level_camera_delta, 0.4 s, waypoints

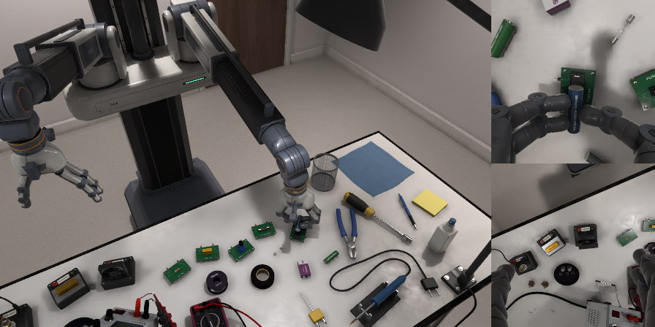R -410 571 500, 0 100 0, 99 0 16, 126, tips 0 -75 146, 12 74 147, -12 74 147. L 131 837 616, 14 99 -4, -95 14 27, 8, tips 0 14 129, 12 -11 131, -12 -11 131. Camera 877, -2 69 72, 100 3 0

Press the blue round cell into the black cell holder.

R500500500 L499500498500500500492t500491495i500507497m500507497
